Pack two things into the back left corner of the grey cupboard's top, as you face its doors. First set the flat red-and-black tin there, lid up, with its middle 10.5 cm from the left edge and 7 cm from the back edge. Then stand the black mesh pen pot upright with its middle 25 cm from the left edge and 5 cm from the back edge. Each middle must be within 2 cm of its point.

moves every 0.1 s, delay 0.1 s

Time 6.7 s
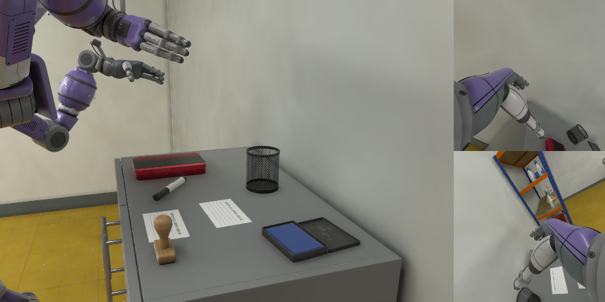C516 R480504462591539516517499402096t515488623i521606624m504606625r487607622e423470410 L435532585566534433428504431096t515512623i521394624m504394625r487393622e351580574

hold
Rt500499499i500502499
Rt500492497i500509496m500505498r500503499
Rt499485492i500515491m500514492r500509495
Rt501480487i500522485m500517489r500515490
Rt501483486m500515487r500517488
Rt499490491i500510491m500509492
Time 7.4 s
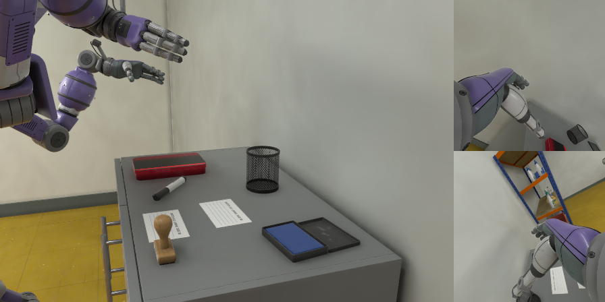C516 R480504462591539516517499402096t515472614i521622614m504621617r487618615e423470410 L435532585566534433428504431096t515512623i521394624m504394625r487393622e351580574

Rt500495495i500505495m500508493r500508494
Rt500498498r500506495
Rr500504496
R500501500
R502506501503502503500
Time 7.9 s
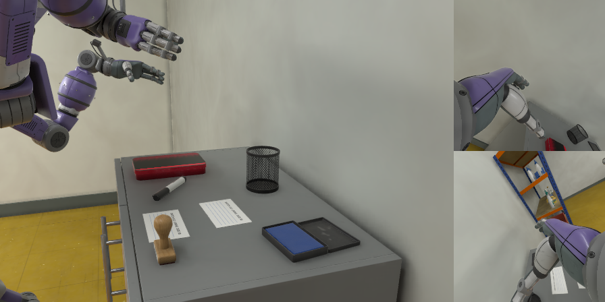C516 R480504462591539516517499402096t515464607i521630607m504630608r487630605e423470410 L435532585566534433428504431096t515512623i521394624m504394625r487393622e351580574

R504515503507504506500
R506524505513508510500e510500510
R506534506517512514500e513500514
R503543508521517517500e517502517
R499550511524523519500e522505520
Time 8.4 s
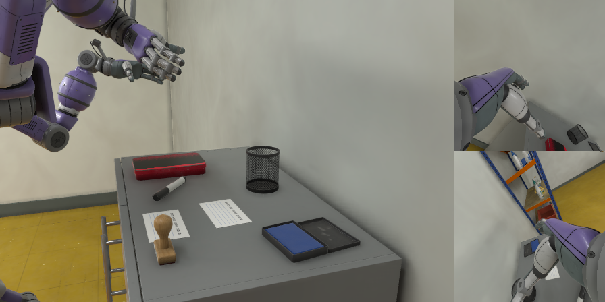C516 R482516463586550513502521402096t515463606i521630607m504631608r487631605e429470415 L435531585566534433428504431096t515512623i521394624m504394625r487393622e351580574

R495555514527530521500e525508523
R489559518528538523500e528510525
R482558522526545523500
R476555527523552524500
R473550532519557524500
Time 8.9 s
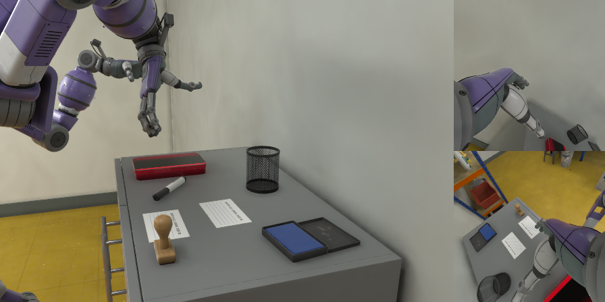C516 R475545472564577493435548441096t515463606i521630607m504631608r487631604e443476428 L435531585566534433428504431096t515512623i521394624m504394625r487393622e351580574

R474544538514560524500
R477537542509561524500
R482531546504561524500e525529520
R488525547500560524500e523531517
R495520546498555523500e519529514
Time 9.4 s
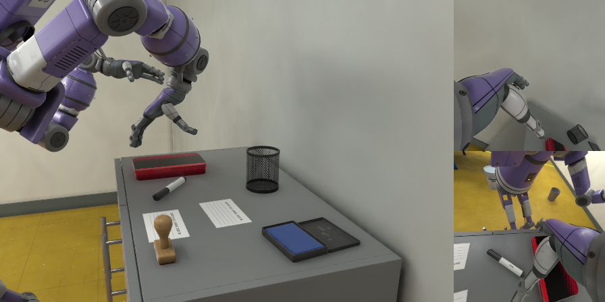C516 R461566491504595469410517541096t515463606i521630607m504631608r487631604e456489440 L435532585566534433428504431096t515512623i521394624m504394625r487393622e351580574

R502517542496549521500e516527511
R507513535496541519500
R509511529496533516500
R509508521497525512500
R506505513498516508500
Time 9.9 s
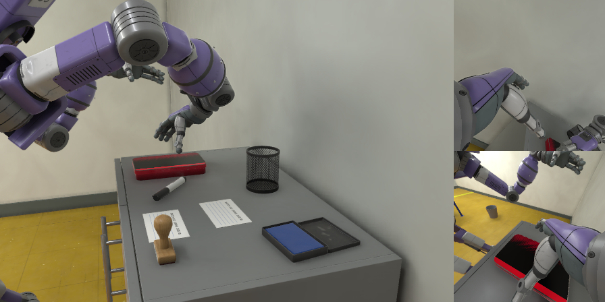C516 R462573510451585479461500592096t515463606i521630607m504631608r487631604e462500445 L435532585566534433428504431096t515512623i521394624m504394625r487393622e351580574

R503502506
R500501502500502501500
R500500500
hold
hold
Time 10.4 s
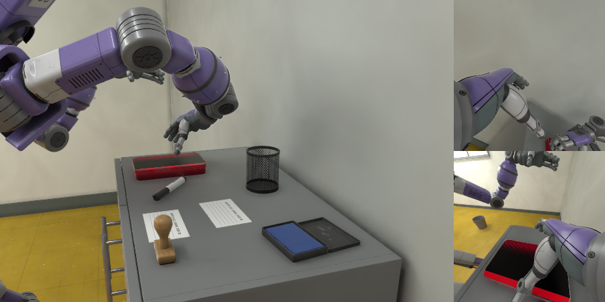C516 R463573513445582484471499596096t515463606i521630607m504631608r487631604e463501446 L435532585566534433428504431096t515512623i521394624m504394625r487393622e351580574

hold
R497510499t500503503i500496503m500496503r500497503e503508497
R494519498t500505505i500495505m500495505r500495504e505514494
R493524497r500495504e505514496
R494521497t500504503i500495504m500495504r500495504e504511498
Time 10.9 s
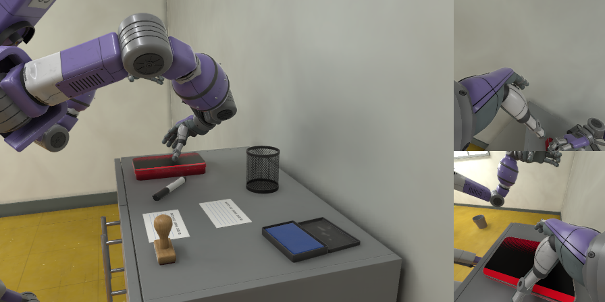C516 R461579512445582484470499596096t515467611i521626611m504626612r487626608e464505444 L435532585566534433428504431096t515512623i521394624m504394625r487393622e351580575

R495517498t500503502i500495503m500495503r500496504
R496513498t500503502m500496503r500497503
R498507499t500503502
Rt500500499m500501500
Rt500503502i500497502m500499501
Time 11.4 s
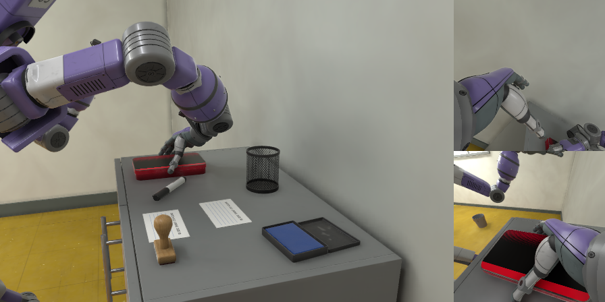C516 R459585511445582484470499596096t516471613i521621614m504622616r487622612e465507444 L435532585566534433428504431096t515512623i521394624m504394625r487393622e351580574

Rt500505503i500496503m500497501r500494504
Rt500510505i500494503m500496501
Rt500510505i500495503m500496501
Ri500495502m500497501r500498501
Rt499507503i500496502m500497502r500498501
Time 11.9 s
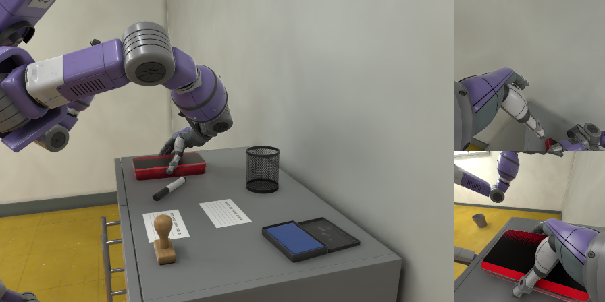C516 R459585511445582484470499596096t516478617i521614618m504617617r488618615e465507444 L435532585566534433428504431096t515512623i521394624m504394625r487393622e351580574

Rt499509503i500495502m500497502r500497501
Rt499509503m500497502
Ri500494503m500497502
Rt500508503m500497502
Rt500508503i500493503
R500498500t500509503i500492503m500497501
R500492500m500497501
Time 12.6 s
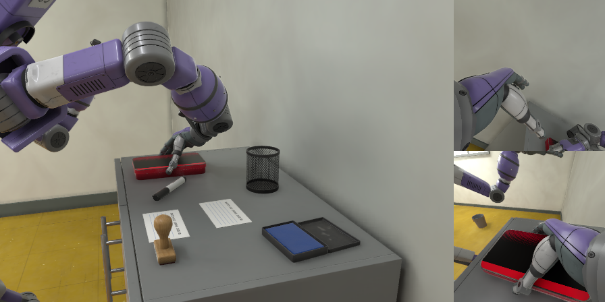C516 R459585512445582484471499596096t516481618i521613619m504613620r488617615e465507444 L435532585566534433428504431096t515512623i521394624m504394625r487393622e351580574

R500485500i500492503
R500481500t500509503
R500482500500499500500r500498501
Rt499509503
hold
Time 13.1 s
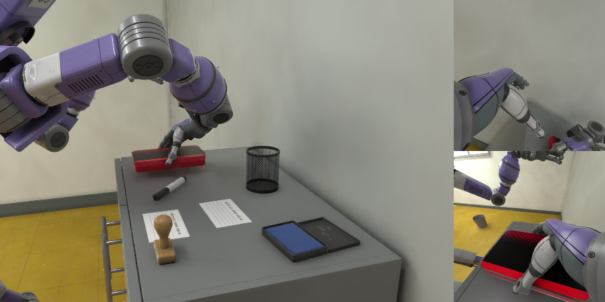C516 R459578511445582483470499595096t516482619i521613619m504612621r488617615e464503443 L435532585566534433428504431096t515512623i521394624m504394625r487393622e351580574

hold
R500499500
R502499502500503500500
R507499505500507500500
R512500508500512500500
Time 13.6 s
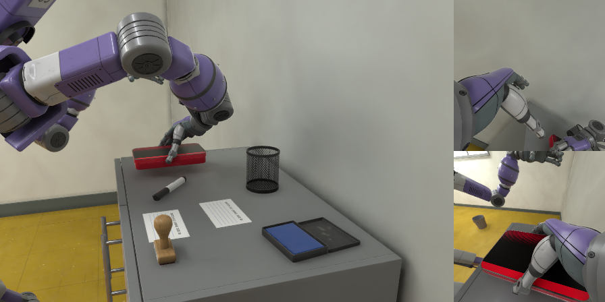C516 R460577512444582486474499597096t516481619i521613619m504612621r488617615e464503442 L435532585566534433428504431096t515512623i521394624m504394625r487393622e351580574

R517500510500516499500
R519499512500519499500
R520499512500520500500
R520500513500520500500t500508503i499492503r500497501
R519500513500520500500
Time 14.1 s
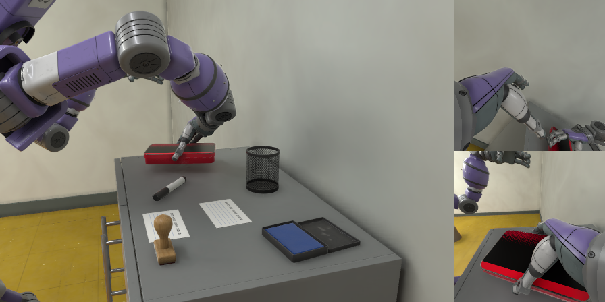C516 R470577519443582504505499600096t516481619i521613619m504612621r488617615e463503440 L435532585566534433428504431096t515512623i521394624m504394625r487393622e351580574

R519499513500520500500
R519499512500519499500
R519499513500520499500
R519500513500520500500
R519499513501520500500
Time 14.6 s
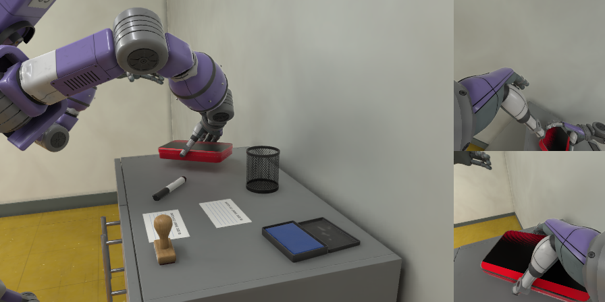C516 R480577526447582523540500592096t516480619i520612619m504612621r488616615e463501440 L435532585566534433428504431096t515512623i521394624m504394625r487393622e351580574

R519499513501520499500
R518499513500520499500
R518500513500520500500i500494503m501498501r499499501
R518500514500520500500
R518500513500519500500
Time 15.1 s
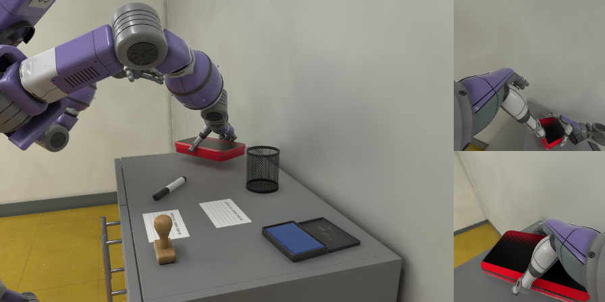C516 R490577534459582540569499572096t516481619i520613620m504612621r487616615e462499443 L435532585566534433428504431096t515512623i521394624m504394625r487393622e351580574

R519499514500520499500t499509503r500497501
R518499514500520499500
R517499513500519500500
R516500512500518500500
R516501512500516499500e499501516
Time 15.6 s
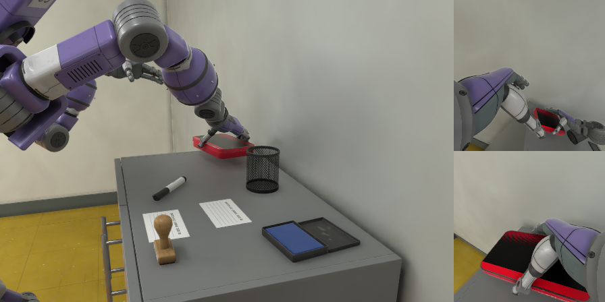C516 R499577541474582552589499545096t516481619i520613620m504612621r487615616e460496451 L435532585566534433428504431096t515512623i521394624m504394625r487393622e351580574

R518506514500514499500e504511513
R520510514500512500500e508520511
R519514511500508500500e509523510
R514515507e507520507
R508512504e506517503
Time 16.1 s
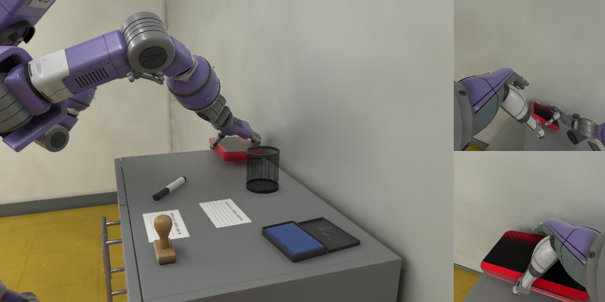C516 R509582547484582555596499529096t516481619i520613620m504612621r487615616e463504457 L435532585566534433428504431096t515512623i521394624m504394625r487393622e351580574

R505509502500500500500t499507502i500495501r500499501e505514500
R503505500t500502501i500498501m500499500e503508499
R501502500t500499500i500501500m500501500r500501500
Rt500498499i500501499m500502499r500501499
Rt501498499i500501499r500502498
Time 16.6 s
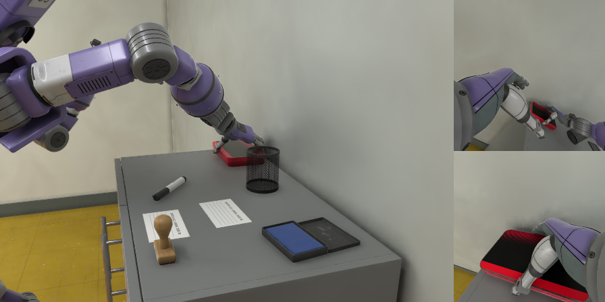C516 R510585547484582555596499529096t516479618i521615619m504613621r487617615e464508457 L435532585566534433428504431096t515512623i521394624m504394625r487393622e351580574

Rt499498498i500502498m500503497r500502498
Rt500495496i500506496m500506496r500504497
Ri500505497m500506496r500505497
Rt498496497m500505498
Rt499498499r500501500
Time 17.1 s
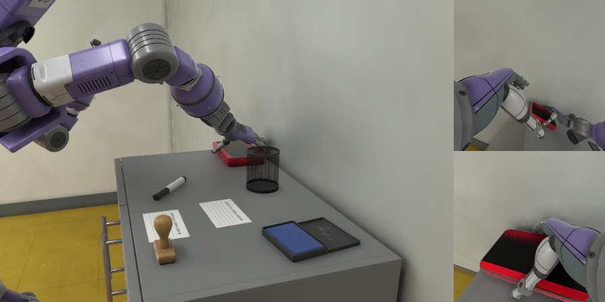C516 R510585547484582555596499529096t516474615i521620615m504620617r487623611e464508457 L435532585566534433428504431096t515512623i521394624m504394625r487393622e351580574

Rr500499501
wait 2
R500488500m500501499e496489500
R500474499e494482496
R499462492500501500500e494478484
R497458483500503500500t500503502i500496502m500497502r500498502e496482468
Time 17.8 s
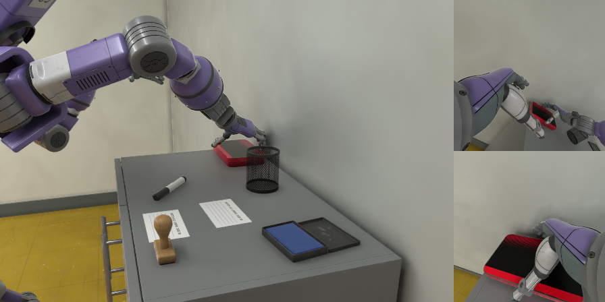C516 R510576546484582555596499529096t515473614i521620615m504621616r487621612e463502455 L435532585566534433428504431096t515512623i521394624m504394625r487393622e351580574

R496458472502508500500t500509505i500494504m500491506r500492506e498490452
R495466463502513500500t500510506m500490507r500490507e497496447
R496470458503517500500i500496503m500495503r500494504
R497474457503518500500t500500501i500495503m500496502r500496502
R500481456503519500500t500497499
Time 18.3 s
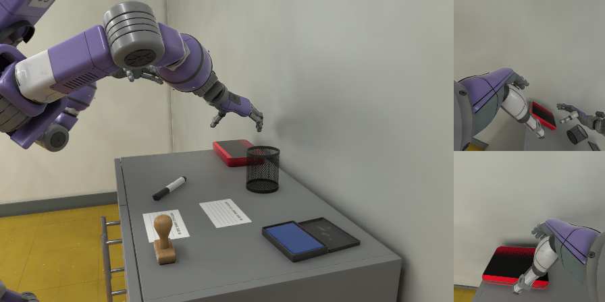C516 R508558528498580560600498506096t515482620i521613620m504612622r487612619e460499430 L435532585566534433428504431096t515512623i521394624m504394625r487393622e351580574

R503486453503519500500t500499499
R505492452503519500500t500503501m500501500
R507496452503519500500t500508503i500498501m500499500
R509500451503520499500t500502501i500499500m500500501
R510503452503520499500t500502501i500498501m500499501
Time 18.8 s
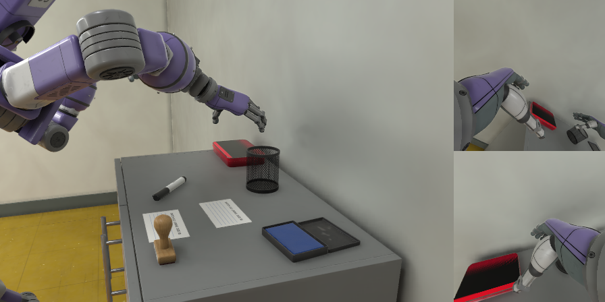C516 R511554504520576562596497473096t515485621i521609622m504610623r487611619e455505411 L435532585566534433428504431096t515512623i521394624m504394625r487393622e351580574

R510505452503519500500t500498499i500501500
R510504452503519500500t500499500
R510504453503519500500
R509505457502518499500
R508505464502515500500
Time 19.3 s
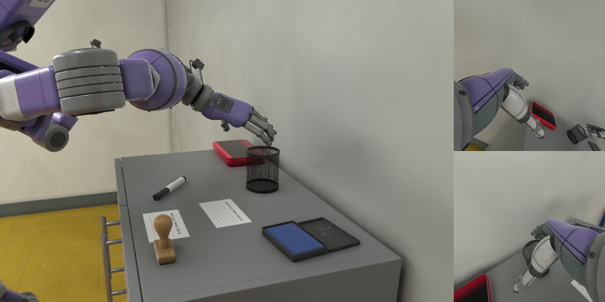C516 R517555480540572557582499443096t515484621i521610622m504610624r487611619e451519397 L435532585566534433428504431096t515512623i521394624m504394625r487393622e351580574

R506503473502511500500
R504501485501507500500
R502501494
R501500499
hold
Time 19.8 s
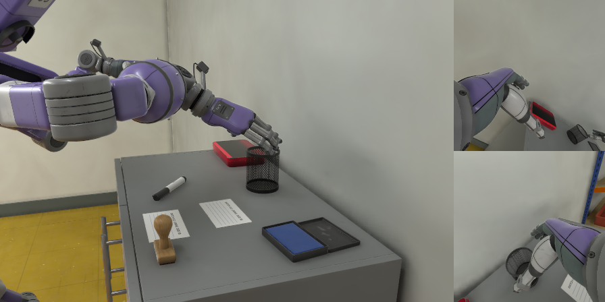C516 R519556473546571553576500435096t515484621i521610622m504610624r487611619e449524395 L435532585566534433428504431096t515512623i521394624m504394625r487393622e351580574

hold
R500500500
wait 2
R505511506t500505502i500493503m500494502r500495502
R510522511
R512528514r500496502
R511525513t500503501m500498500r500497501
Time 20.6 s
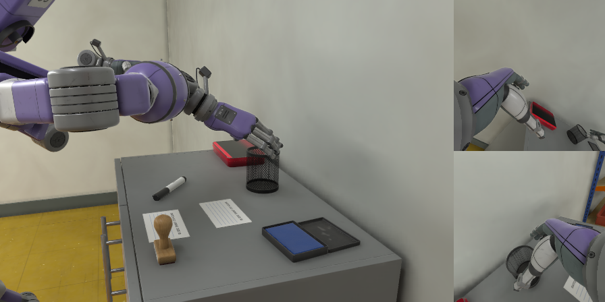C516 R521562476546571553576500435096t515488623i521605624m504605625r487607621e452518399 L435532585566534433428504431096t515512623i521394624m504394625r487393622e351580574

R509520510t500503501m500498500
R506514507t500499500m500499500r500498500
R503508504i500499500
Rt499500500i501500500
hold
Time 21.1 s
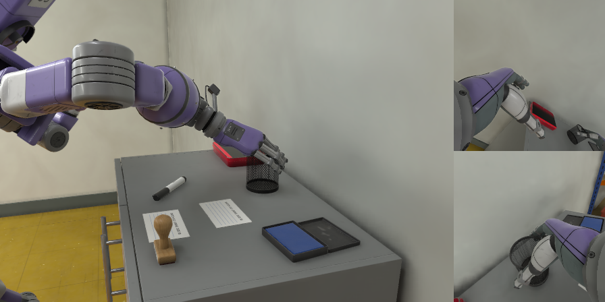C516 R525570480546571553576500435096t515488623i521603625m504603625r488604621e455514405 L435532585566534433428504431096t515512623i521394624m504394625r487393622e351580574

Ri500496501m500497500r500497500
Rt500506501i500489501m500492500r500491500
Rt500511501i500487500m500488500r500487500
Rt500514501i500490500m500488500r500488500
Rt500512500i500491500m500488500r500489500
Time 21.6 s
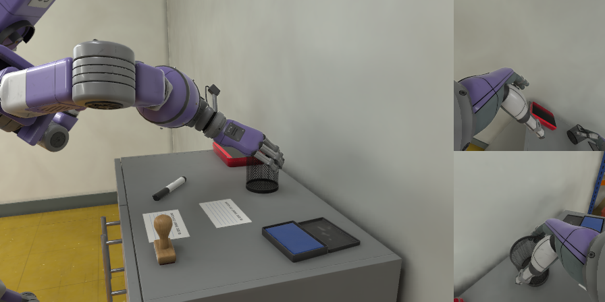C516 R525570480546571553576500435077t515499625i521590625m504592625r488592621e455514405 L435532585566534433428504431096t515512623i521394624m504394625r487393622e351580574

Rt500503500i500495500m500500499r500495500
Ri500499500m500499500r500497500
Rt500510501i500498500m500499500
Rt501516501i500495500m500496500
Rt501516501i500493500r500498500
Rt501516501i500492500m500494500
hold
Rt500515500
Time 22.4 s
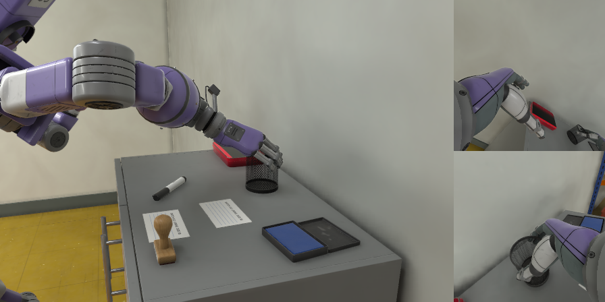C516 R525570480546571553576500435074t515501625i521588625m504591625r487587621e455514405 L435532585566534433428504431096t515512623i521394624m504394625r487393622e351580574

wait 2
R500493500
R500486500
R500481500
R500481500
R500487500
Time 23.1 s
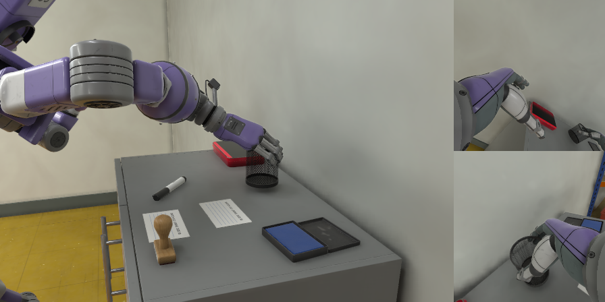C516 R525564480546571553576500435073t515501624i521588625m504591625r487587621e454513404 L435532585566534433428504431096t515512623i521394624m504394625r487393622e351580574

hold
hold
hold
R501499511500499500500
R503499523500498500500
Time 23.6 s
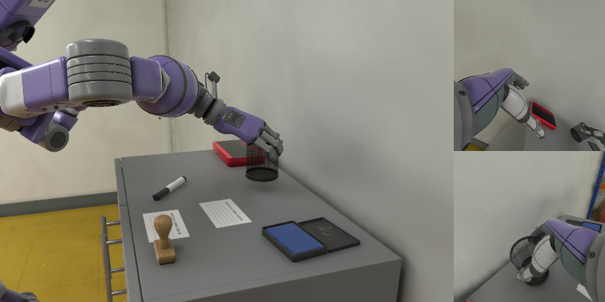C516 R525562481545571553576500435073t515501624i521588625m504591625r487587621e455512405 L435531584566534433428504431096t515512623i521394624m504394625r487393622e351580574

R504499536500496500500
R504500543500495500500
R504501547500494500500
R504503545500495500500
R503506538500496500500
